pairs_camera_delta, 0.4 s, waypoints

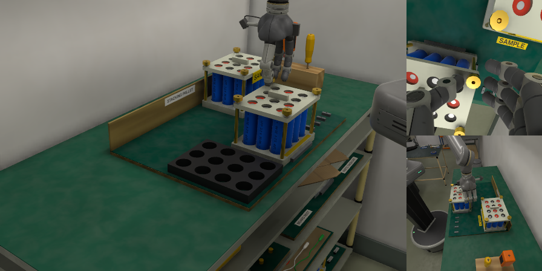R 195 -173 1335, -1 89 45, 43 -40 81, 31, tips 0 -29 176, 30 25 178, 0 26 178, -30 26 178. Base. Camera 623, 2 -89 -45

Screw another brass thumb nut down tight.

position x=-1 y=-1 z=+0 rotation rx=+1.0 ry=-48.2 rz=-24.5 grip=+1 thumb thumb_x=+0 thumb_y=+0 thumb_z=-1 index index_x=+0 index_y=+0 index_z=+0 middle middle_x=+0 middle_y=-1 middle_z=+0 ring ring_x=+0 ring_y=+0 ring_z=+0 | base forward=+0 left=+0 turn_left=+0.0
